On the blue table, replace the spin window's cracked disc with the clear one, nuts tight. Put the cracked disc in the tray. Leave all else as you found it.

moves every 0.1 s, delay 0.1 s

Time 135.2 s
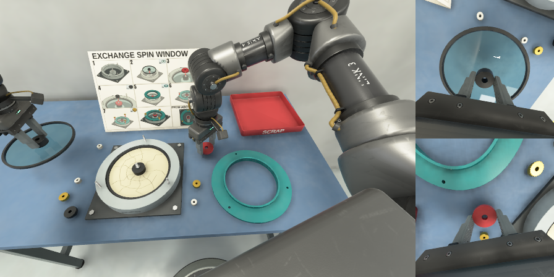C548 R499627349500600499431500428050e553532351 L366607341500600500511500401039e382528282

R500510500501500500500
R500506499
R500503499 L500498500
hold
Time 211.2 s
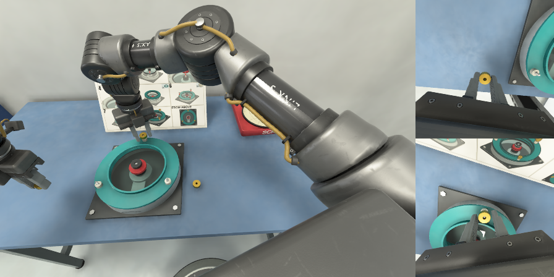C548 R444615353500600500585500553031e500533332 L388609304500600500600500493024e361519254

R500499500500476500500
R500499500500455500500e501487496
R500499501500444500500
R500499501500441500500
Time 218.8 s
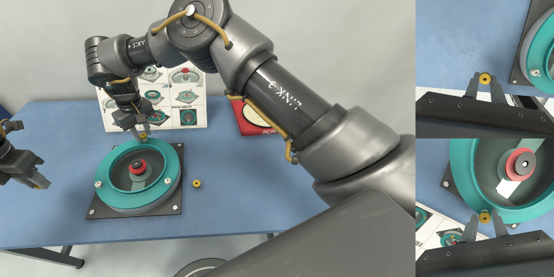C548 R444614354500600501452501412032e500525329 L388609304500600500600500493024e361519254

R500500500500440500500e500500500
R500499500500440500500e500499500
R500499500500444500500e501501501
R500500499499463500500
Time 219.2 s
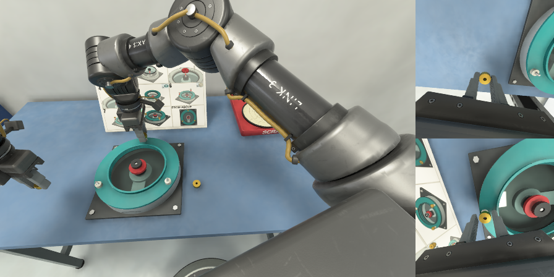C548 R444614354500600501532501405032e500525329 L388609304500600500600500493024e361519254

R500501500499485500500
R500500500
R500500500500500500468
hold
hold
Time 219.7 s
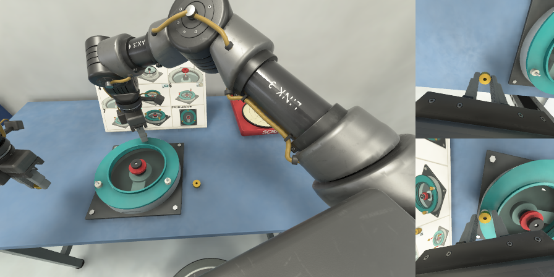C548 R443614354500600500544500410032e499525329 L388609304500600500600500493024e361519254

hold
hold
hold
R501500500501504500500
R500500501501523500500
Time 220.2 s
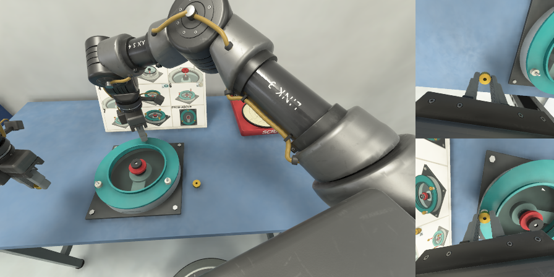C548 R443614354500600500544500410022e499526329 L388609304500600500600500493024e361519254

R500500501501545500500
R500500501501557500500
R500500500500560500500
R500500500500560500500e501508503
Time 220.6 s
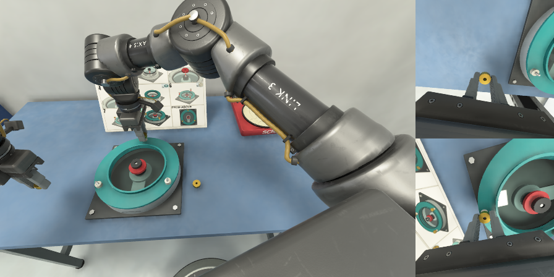C548 R443614354500600500484500401022e500530331 L388609304500600500600500493024e361519254

R501500500500560500500e500502501
R501500500500559500500e500499500
R500500500500560500500e500500500
R500500500500560500500e498500499
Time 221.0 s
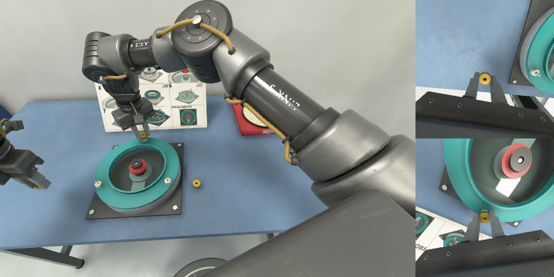C548 R444614354500600500416500446022e500531331 L388609304500600500600500493024e361519254

R500500500500560500500e499502500
R500500500500559500500e498500499
R500500500500559499500e499499498
R500500500500560500500e499499499
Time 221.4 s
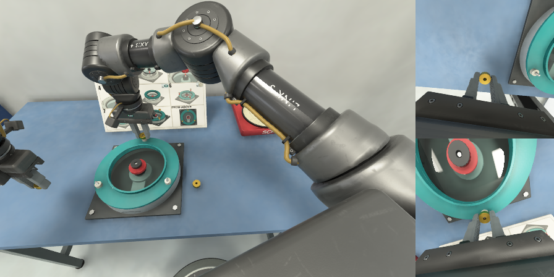C548 R444614354500600500403500526022e500531331 L388609304500600500600500493024e360519254

R500500500500560500500e499498499
R500500500500559500500
R500500500500559500500e497501499
R500500500500560500500e498500499
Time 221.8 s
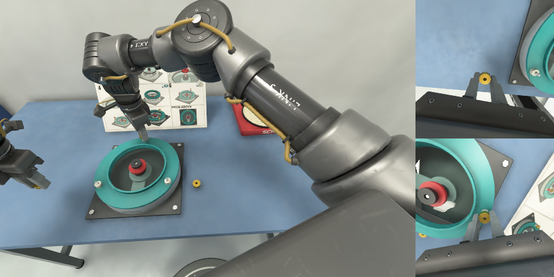C548 R444615354500600500455500589022e500531331 L388609304500600500600500493024e360519254

R500500500500560500500e499498499
R499500500500559500500e499500499
R499500500500560500500e498501499
R499500500500560500500e499502500
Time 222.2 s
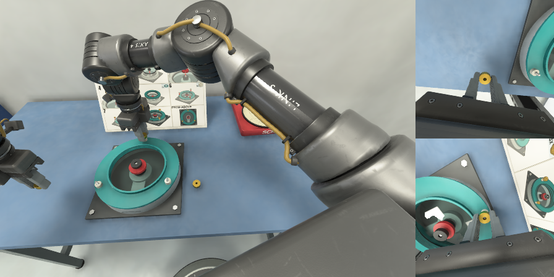C548 R444614354500600500536500593022e500531331 L388609304500600500600500493024e360519254

R499500500500556500500
R500500501500537500500
hold
hold
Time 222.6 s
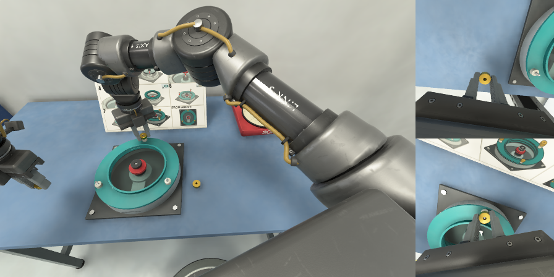C548 R444615354500600500585500553022e500533331 L388609304500600500600500493024e360519254

hold
R500500501500500500510
R500500501500500500509
hold
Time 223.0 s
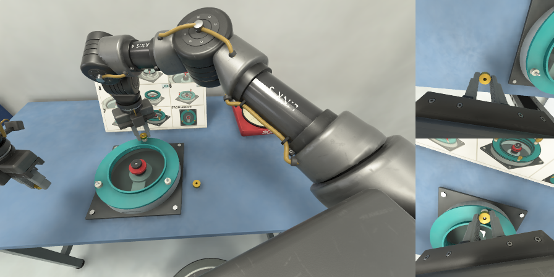C548 R444615354500600500585500552031e500533332 L388609304500600500600500493024e360519254

hold
R500499499500495500500
R500499499500476500500
R500499500500455500500
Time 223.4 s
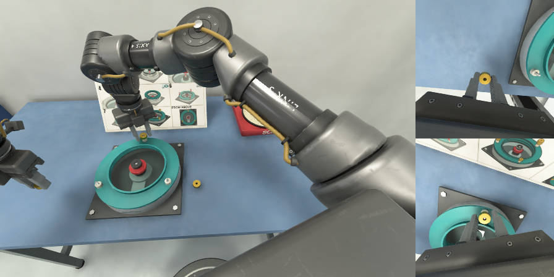C548 R444615354500600500578500563031e500532331 L388609304500600500600500493024e360519254

R500500500500443500500e500485495
R500500500500440500500
R501500499500441500500
R501499499500440500500
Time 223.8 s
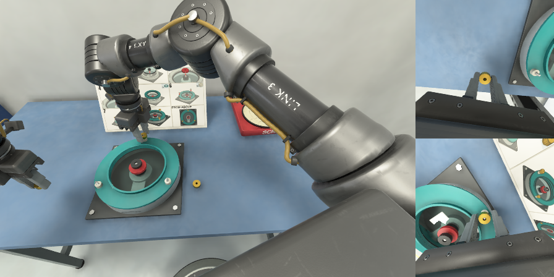C548 R444615354500600500508500600031e499527329 L388609304500600500600500493024e361519254

R501499500500440500500e499496498
R500500500500440500500e501502501
R500500501500441500500e500503501
R500500500500440500500e500500500
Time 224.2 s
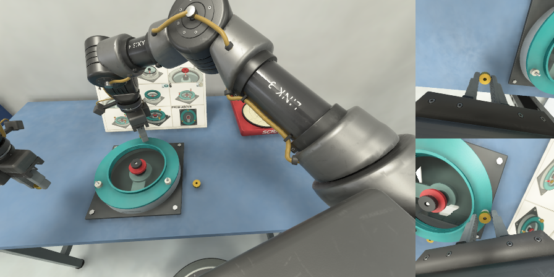C548 R444614354500600500432500573031e499526329 L388609304500600500600500493024e361519254

R500500500500439500500e500500500
R500500499500440500500
R500500500500441500500e500500500
R500500500500440500500e501501501
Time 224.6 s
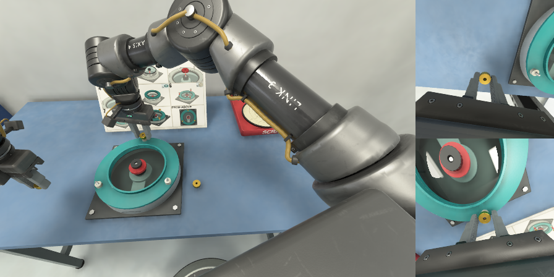C548 R444615354501600500400501498031e499525328 L388609304500600500600500493024e361519254

R500500501500440500500e501501501
R500500500500441500500e501499500
R500499499500441500500e502500501
R500499500500440500500e501499500
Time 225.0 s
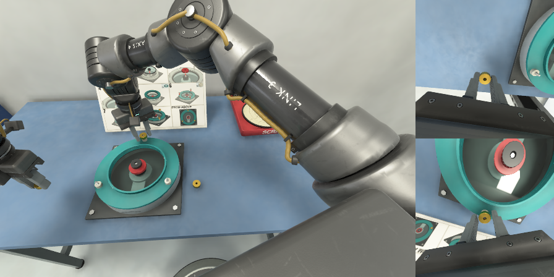C548 R443615354500600500435500424031e499525329 L388609304500600500600500493024e361519254

R500500500500440500500e500500500
R500500500500441500500e501501501
R500500500500441500500e501500501
R501500500500440500500e500499500
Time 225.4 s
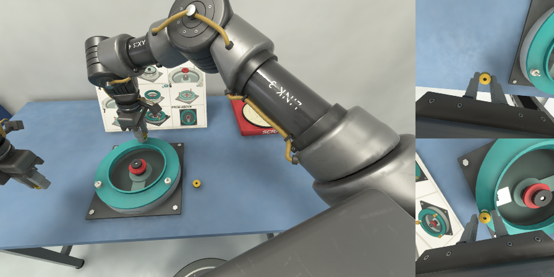C548 R443615354500600501512501401031e500526329 L388609304500600500600500493024e361519254

R501500500500440500500e499498499
R500500500499440500500e500499499
R500499500500440500500
R500500500500443500500
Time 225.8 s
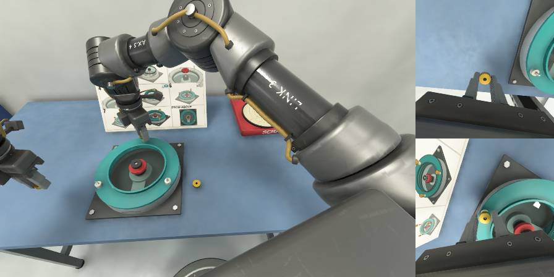C548 R444615354500600500582500443031e499524328 L388609304500600500600500493024e361519254

R500499499500463500500
hold
R501499500500498500500
R501500501500500500469
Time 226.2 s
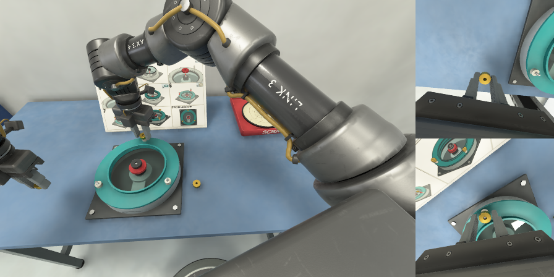C548 R443614354500600500596500473031e499522327 L388609304500600500600500493024e361519254

hold
hold
hold
R500500499500504500500
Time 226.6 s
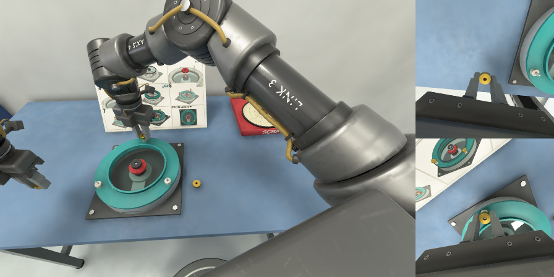C548 R444615354500600500596500473022e499522327 L388609304500600500600500493024e361519254

R500500499500524500500
R500500499500545500500
R500500500500557500500
R499500500500559500500
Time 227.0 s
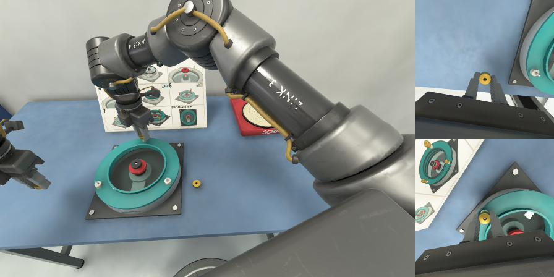C548 R444615354500600500570500429022e500525329 L388609304500600500600500493024e360519253

R499500500500560500500
R499500500500560500500
R499500500500560500500
R499500500500560500500e501506502
